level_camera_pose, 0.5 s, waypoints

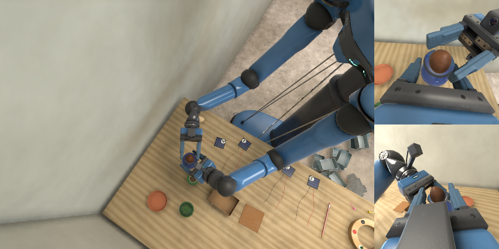R 11 915 190, -7 0 -100, -100 0 7, 58. L 9 966 185, -60 58 55, 67 0 74, 72. Base. Camera 1162, 0 94 34, 100 0 0
R503729297493500400400500507058 L502742296440558555567500574072 B500500500

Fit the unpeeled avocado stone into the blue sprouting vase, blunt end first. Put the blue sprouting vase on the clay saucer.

R504725315493501400400500507058 L502742296440558555567500574063
